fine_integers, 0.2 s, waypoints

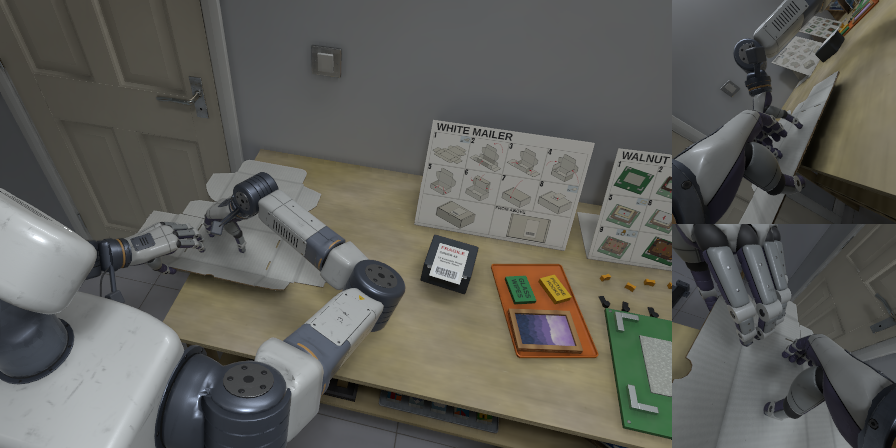R 562 49 16, 1 0 -100, 35 94 1, 76, tips 15 1 124, 21 92 126, 4 92 125, -12 95 121, -28 96 107. L 463 99 50, 48 -22 -85, -56 67 -49, 66, tips 18 -3 124, 21 -84 125, 4 -85 125, -13 -85 122, -28 -87 109. Base. Camera -140 -375 894, 67 15 -72, 24 -97 2
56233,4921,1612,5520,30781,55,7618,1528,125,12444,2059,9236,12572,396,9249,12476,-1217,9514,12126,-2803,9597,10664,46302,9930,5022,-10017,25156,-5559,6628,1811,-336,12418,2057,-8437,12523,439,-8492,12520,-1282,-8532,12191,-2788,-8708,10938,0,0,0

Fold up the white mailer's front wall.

56120,4644,447,5586,30822,41,7783,1516,129,12464,2142,9378,12569,427,9307,12497,-1222,9520,12137,-2801,9595,10670,49701,10763,7022,-13200,24195,-6045,4947,1162,-1455,12419,2061,-8418,12523,436,-8474,12517,-1288,-8526,12195,-2783,-8754,10948,-1,-2,-1
